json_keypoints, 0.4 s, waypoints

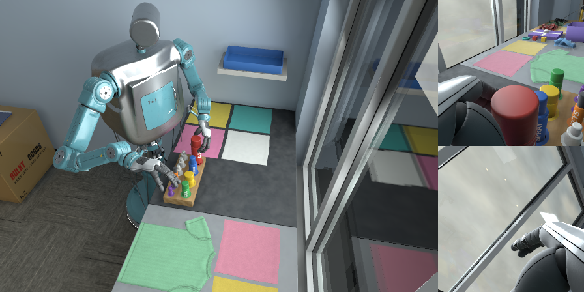R 558 -350 383, 74 7 -67, 66 6 74, 96, tips 15 -12 123, 21 106 124, 4 106 125. L 323 41 143, -11 -60 -79, -98 17 1, 46, tips 15 -15 124, 21 -75 125, 4 -76 125. Base. Camera 1104 -778 1193, -45 58 -68, 78 63 2
{"right": {"points": [468.9, -357.7, 463.4, 519.3, -353.4, 340.1, 596.4, -346.3, 426.5], "thumb": [15.1, -12.1, 123.1], "index": [21.2, 105.7, 124.2], "middle": [4.1, 106.3, 125.3]}, "left": {"points": [337.0, 113.1, 237.8, 291.2, 46.3, 143.3, 355.7, 34.8, 142.8], "thumb": [15.2, -15.1, 124.2], "index": [21.3, -74.9, 125.3], "middle": [4.0, -76.2, 125.4]}, "base": [0.0, 0.0, 0.000]}

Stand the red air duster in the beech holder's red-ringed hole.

{"right": {"points": [468.8, -357.7, 463.5, 519.2, -353.4, 340.2, 596.3, -346.3, 426.5], "thumb": [15.0, -12.0, 123.1], "index": [21.2, 105.6, 124.3]}, "left": {"points": [337.0, 112.6, 228.6, 298.6, 44.5, 134.1, 348.7, 35.6, 133.8], "thumb": [16.2, -30.9, 122.0], "index": [20.2, -64.4, 123.4], "middle": [4.3, -69.7, 124.1]}}
